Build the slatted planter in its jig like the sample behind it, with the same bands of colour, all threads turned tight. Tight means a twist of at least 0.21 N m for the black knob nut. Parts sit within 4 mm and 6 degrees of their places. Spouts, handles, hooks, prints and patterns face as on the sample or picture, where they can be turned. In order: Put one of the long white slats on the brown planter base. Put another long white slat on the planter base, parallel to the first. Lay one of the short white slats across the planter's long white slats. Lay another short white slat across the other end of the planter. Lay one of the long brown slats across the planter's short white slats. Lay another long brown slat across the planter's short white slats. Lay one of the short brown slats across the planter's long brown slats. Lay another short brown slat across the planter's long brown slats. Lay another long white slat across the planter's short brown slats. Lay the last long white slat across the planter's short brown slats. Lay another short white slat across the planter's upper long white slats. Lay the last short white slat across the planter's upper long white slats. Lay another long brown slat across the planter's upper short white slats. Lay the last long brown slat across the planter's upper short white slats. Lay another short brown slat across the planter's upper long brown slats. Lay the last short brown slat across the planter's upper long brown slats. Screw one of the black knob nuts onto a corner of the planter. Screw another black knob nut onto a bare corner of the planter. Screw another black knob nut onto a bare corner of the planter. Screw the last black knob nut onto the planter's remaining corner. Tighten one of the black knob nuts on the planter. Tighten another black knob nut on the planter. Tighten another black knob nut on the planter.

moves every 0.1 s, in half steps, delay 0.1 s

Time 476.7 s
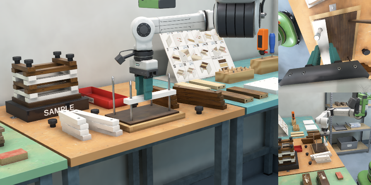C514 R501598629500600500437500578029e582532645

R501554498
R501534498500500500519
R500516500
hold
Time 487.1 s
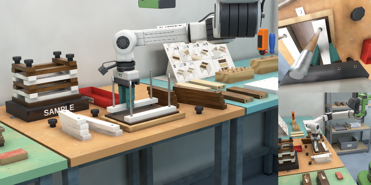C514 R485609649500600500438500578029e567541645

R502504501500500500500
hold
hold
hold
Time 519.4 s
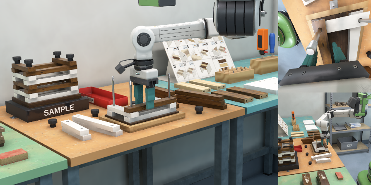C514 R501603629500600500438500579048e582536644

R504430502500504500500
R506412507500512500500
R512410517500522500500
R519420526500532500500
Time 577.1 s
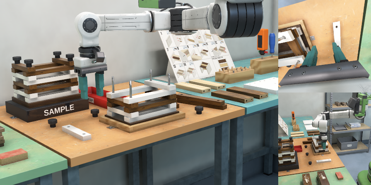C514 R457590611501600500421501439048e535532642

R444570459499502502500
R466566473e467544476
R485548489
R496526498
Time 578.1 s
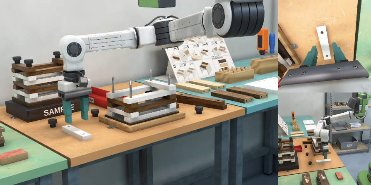C514 R446606603500600500420500440048e522541635

R500540500
R502544501
R502538501
R500528500
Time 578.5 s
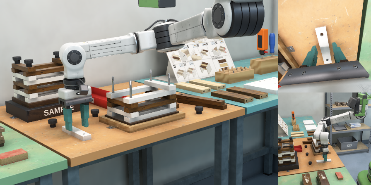C514 R446613604500600500420500440048e523545634

R500514500
R500504500
hold
R500500500500500500460
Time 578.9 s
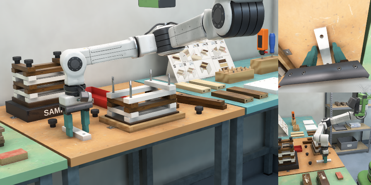C514 R446617604500600500420500440048e523547634

R500500500500500500460
R500498500500500500460
hold
R501498498500500500460
R501500498500500500462
hold
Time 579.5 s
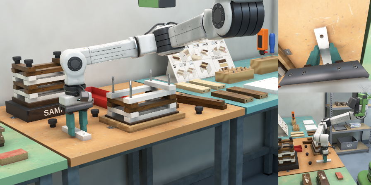C514 R446617604500600500420500440030e523547634

R500500500
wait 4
R500482500
R504462502
R515436511
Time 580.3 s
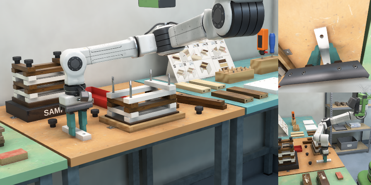C514 R447616604500600500420500440029e523546634

R528422520500498500500
R542414528e544460529
R551416532e553464529
R557420535
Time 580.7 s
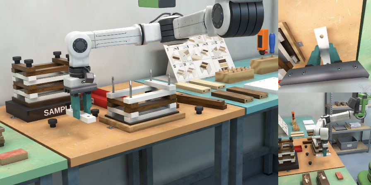C514 R452601607499600500421499439029e528539639

R559422538501498498500
R561428539
R564432543
R566434544
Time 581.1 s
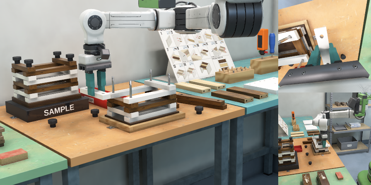C514 R464585615500600500421500438029e541530644

R569438545500498500500
R569450545
R567468542
R543498526
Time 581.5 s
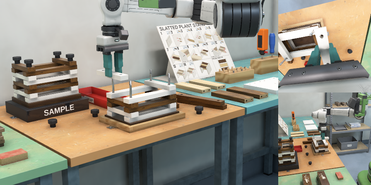C514 R478573624499600500422500438029e557523647

R516520512
R501520503
R500508500
hold
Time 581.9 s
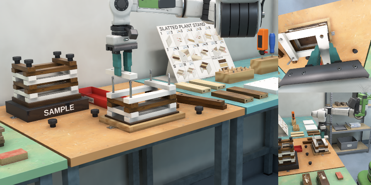C514 R483574628500600500422500438029e563524647

hold
hold
R498508499
R499518497e498520499
R501526498
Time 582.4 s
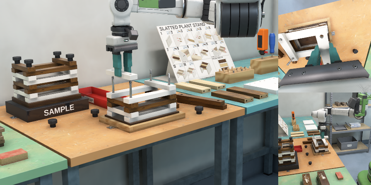C514 R484575628500600500422500438029e563524647

R500532500
R500548500
R500560500
R500550500
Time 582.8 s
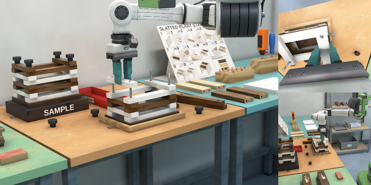C514 R483583628500600500422500438029e564530647

R500534500500500500519
R500516500
hold
hold
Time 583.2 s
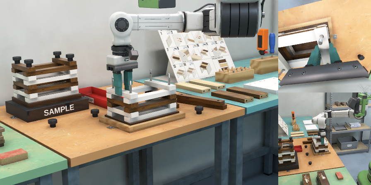C514 R483591628500600500422500438029e564534646

hold
hold
hold
hold
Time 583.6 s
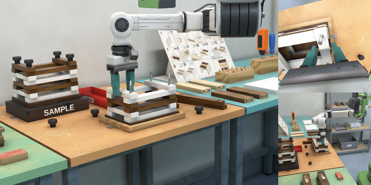C514 R483591628500600500422500438048e564534646

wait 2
R500480500
R504458502
R517446515500510500500
R530448530500522500500
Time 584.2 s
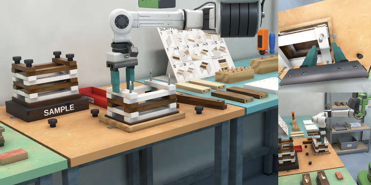C514 R483587628500600500422500438048e564531647

R534460536500532500500
R533474533500538500500
R532484530500540500500
R532488530500540500500
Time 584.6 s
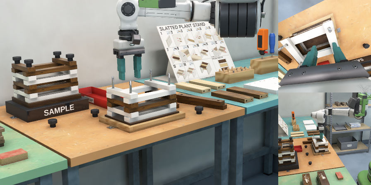C514 R490578634500600500411500455048e571527647

R530488530500538500500e529502496
R530490530500538500500
R530492530500540500500
R532492530500540500500
